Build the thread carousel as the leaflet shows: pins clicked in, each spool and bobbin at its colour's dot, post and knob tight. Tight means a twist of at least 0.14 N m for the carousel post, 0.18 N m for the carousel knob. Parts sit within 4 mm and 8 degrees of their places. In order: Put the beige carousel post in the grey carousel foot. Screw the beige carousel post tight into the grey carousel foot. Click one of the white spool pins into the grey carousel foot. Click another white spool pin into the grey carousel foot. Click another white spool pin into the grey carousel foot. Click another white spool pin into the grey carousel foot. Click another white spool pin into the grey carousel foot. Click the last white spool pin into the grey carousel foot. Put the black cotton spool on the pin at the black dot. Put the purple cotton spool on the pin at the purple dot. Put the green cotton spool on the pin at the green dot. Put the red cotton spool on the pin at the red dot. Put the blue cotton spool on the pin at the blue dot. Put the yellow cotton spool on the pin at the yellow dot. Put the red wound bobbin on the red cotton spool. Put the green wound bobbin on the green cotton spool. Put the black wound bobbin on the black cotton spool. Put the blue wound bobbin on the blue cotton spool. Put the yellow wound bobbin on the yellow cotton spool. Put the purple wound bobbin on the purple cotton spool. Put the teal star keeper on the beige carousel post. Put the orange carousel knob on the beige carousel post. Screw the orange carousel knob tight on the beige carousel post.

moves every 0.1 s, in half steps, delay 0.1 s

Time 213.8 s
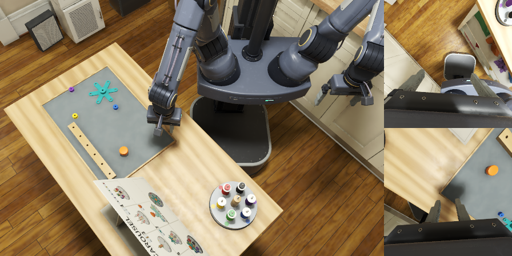C562 R482768388500600500400500508034e506649431 L627726393500600500400500498110e655649464

R408528568
R410528567
R406530568
R408532566
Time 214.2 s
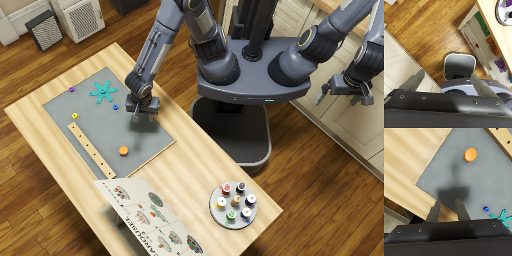C562 R462774401500600500400500508034e497652430 L627726393500600500400500498110e655649464

R410532567
R408534566
R410536567
R424534558
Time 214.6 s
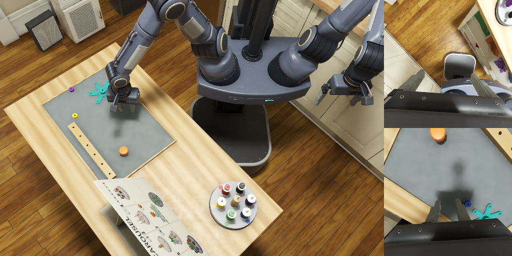C562 R443781415500600500400500508034e484659427 L627726393500600500400500498110e655649464

R441530547
R469516524
R489506509
hold
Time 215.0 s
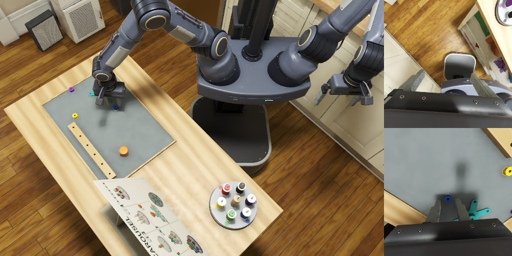C562 R432786422500600500400500508034e478664426 L627726393500600500400500498110e655649464

R502498502
hold
hold
R504498501
hold
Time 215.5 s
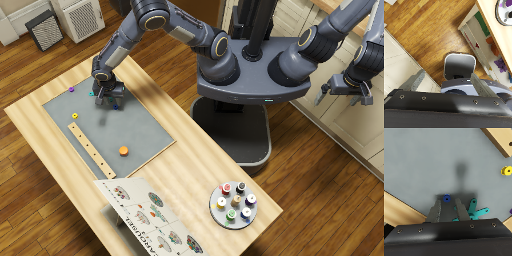C562 R433786422500600500400500508034e478664426 L627726393500600500400500498110e655649464

R504498501
hold
hold
hold
R500516502
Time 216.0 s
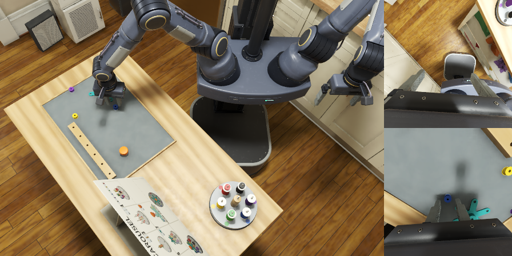C562 R433786422500600500400500508034e478664426 L627726393500600500400500498110e655649464

R500532502
R502536502
R502528502e486520486
R502516502
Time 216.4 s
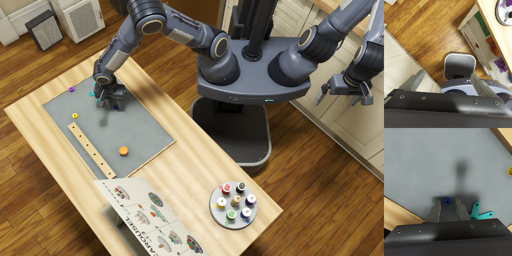C562 R433792422500600500400500508034e474668424 L627726393500600500400500498110e655649464

hold
hold
R502498500500502500466
hold
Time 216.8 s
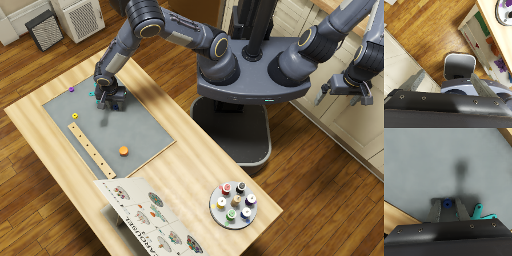C562 R433794422500600500400500508034e474669423 L627726393500600500400500498110e655649464

hold
hold
hold
hold
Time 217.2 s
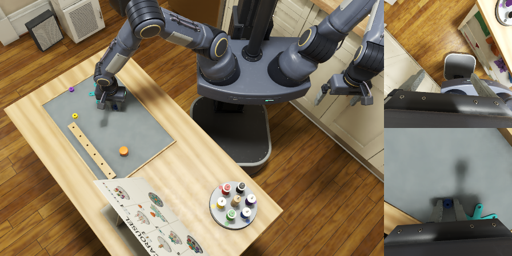C562 R433794422500600500400500509019e474669423 L627726393500600500400500498110e655649464

hold
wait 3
R513486492
R529472476
R554464455
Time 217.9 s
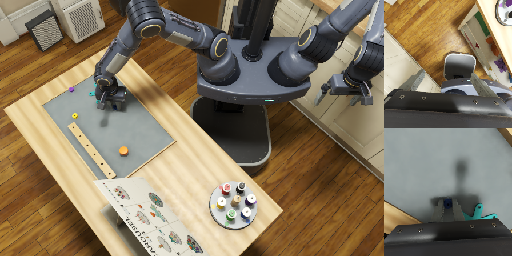C562 R435792421500600500400500509019e477666423 L627726393500600500400500498110e655649464

R573464437
R585466427
R587468427
R587470427
